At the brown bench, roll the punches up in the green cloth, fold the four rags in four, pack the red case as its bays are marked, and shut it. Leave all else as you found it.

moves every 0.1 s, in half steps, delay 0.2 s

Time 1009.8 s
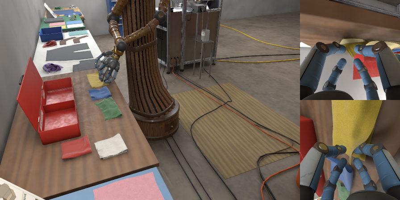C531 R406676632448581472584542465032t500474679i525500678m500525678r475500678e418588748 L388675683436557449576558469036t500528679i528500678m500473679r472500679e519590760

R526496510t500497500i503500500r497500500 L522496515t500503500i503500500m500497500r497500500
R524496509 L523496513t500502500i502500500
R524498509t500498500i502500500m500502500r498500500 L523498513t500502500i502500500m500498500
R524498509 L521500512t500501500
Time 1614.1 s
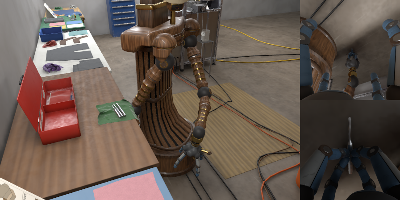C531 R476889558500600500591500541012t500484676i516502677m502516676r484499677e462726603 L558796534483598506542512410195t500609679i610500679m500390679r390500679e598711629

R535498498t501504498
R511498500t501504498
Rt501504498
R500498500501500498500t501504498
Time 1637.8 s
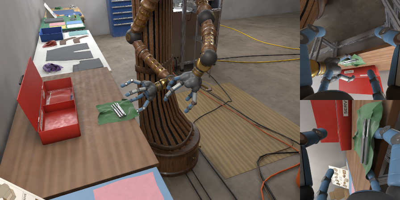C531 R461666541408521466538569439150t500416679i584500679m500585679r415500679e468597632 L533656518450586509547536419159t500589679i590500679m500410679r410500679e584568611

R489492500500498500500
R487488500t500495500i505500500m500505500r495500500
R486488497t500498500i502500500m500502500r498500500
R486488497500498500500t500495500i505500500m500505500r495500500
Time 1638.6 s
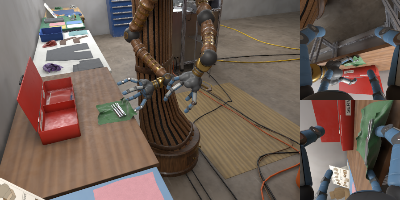C531 R457663540409521465539569439161t500409679i590500679m500590679r409500679e465595633 L533656518450586509547536419159t500589679i590500679m500410679r410500679e584568611

R484484496501496498500t500499500i501500500m500501500r498500500
R484484496501496496500t500494500i506500500m500506500r493500500
R484484498t500499500i502500500m500502500r498500500
R484486496501498496500t500494500i507500500m500507500r494500500
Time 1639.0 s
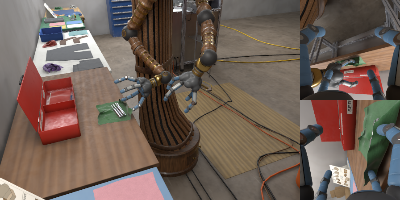C531 R454660539410523463542569441170t500405679i595500679m500595679r405500679e461592635 L533656518450586509547536419159t500589679i590500679m500410679r410500679e584568611

R482488496502498494500t500499500i502500500m500502500r499500500
R481488495502498494500t500494500i506500500m500506500r494500500
R481490495502498494500t500498500i501500500m500501500r498500500
R481490495502498494500t500493500i506500500m500506500r494500500
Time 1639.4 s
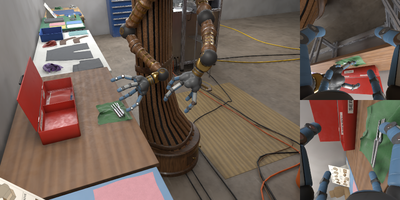C531 R451657537411527462545568443181t500400679i601500679m500601679r400500679e458589637 L533656518449586509547536419159t500589679i590500679m500410679r410500679e584568611

R480490497501498496500
R487492500t500497500
R497496501
hold
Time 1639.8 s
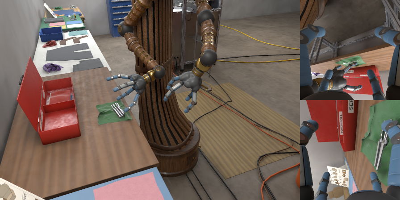C531 R447656536413530461548568444195t500393679i607500679m500607679r393500679e455586638 L533656518450586509547536419159t500589679i590500679m500410679r410500679e584568611

hold
R499502502502500494500t500503500i498500500m500497500r502500500
R499504502504500491500t500504501i496500501m500495501r504500501
R499504502504500491500t500510503i485500504m500485504r514500504
R500504500504500491500t500503500i497500500m500497500r503500500
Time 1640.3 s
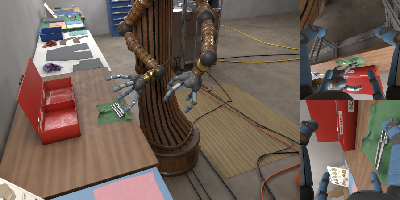C531 R447656536413531461549567444195t500393679i607500679m500607679r393500679e455585639 L533656518450586509547536419159t500589679i590500679m500410679r410500679e584568611

R500504500504500489500i499500498m500499498r500500498
R500504500504500489500t500501498i500500497m500502497r499500497
R500504500504498491500t500502499i499500499m500498499
R500504500504498491500t500504500i496500500m500495500r504500500
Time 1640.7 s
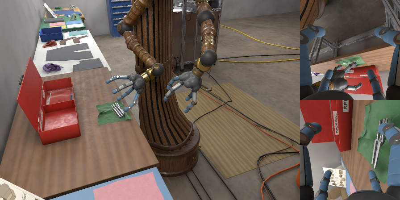C531 R447658535416539462554565447180t500399680i600500680m500599680r400500680e454584640 L533656518450586509547536419159t500589679i590500679m500410679r410500679e584568611

R500504500505500491500t500504500i495500500m500495500r505500500
R500504500505500491500t500507500m500495500r505500500
R500504500504500491500t500503500i496500500m500495500r505500500
R499504502504500489500t500504500i496500500m500495500r505500500
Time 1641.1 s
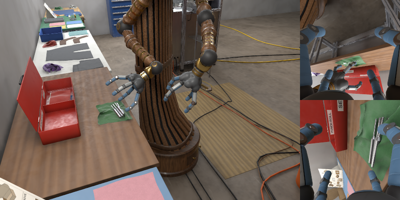C531 R447659535419546463559563449172t500403679i596500679m500595679r403500679e453583640 L533656518450586509547536419159t500589679i590500679m500410679r410500679e584568611

R499504502504500489500t500507500i495500500m500495500r505500500
R500504500504500491500t500509500i495500500m500495500r505500500
R500504500504500491500i495500500m500495500r505500500
R500504500504500491500t500501500i495500500m500495500r505500500
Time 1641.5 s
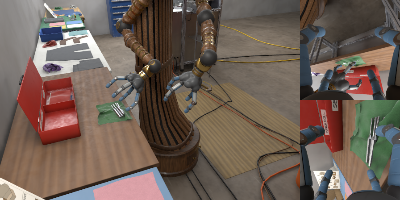C531 R447661534423554465564560451159t500410679i591500679m500589679r410500679e452582641 L533656518450586509547536419159t500589679i590500679m500410679r410500679e584568611

R500504500504498491500t500504500i495500500m500495500r505500500
R501504498504498491500t500502500i495500500m500495500r505500500
R500504500504500489500t500507500i495500500m500495500r505500500
R500504500506500489500t500503500i495500500m500495500r505500500
